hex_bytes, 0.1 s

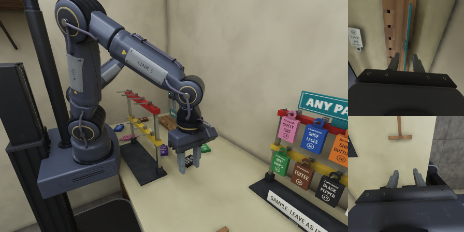R 38 335 433, 0 100 0, -85 0 -53, 40. L 15 417 1163, 0 100 1, 87 0 49, 36. Base. Camera 559, -1 38 92, 100 2 0

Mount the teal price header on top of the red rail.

800800800800800800A278057FE819800800800AC9800800800
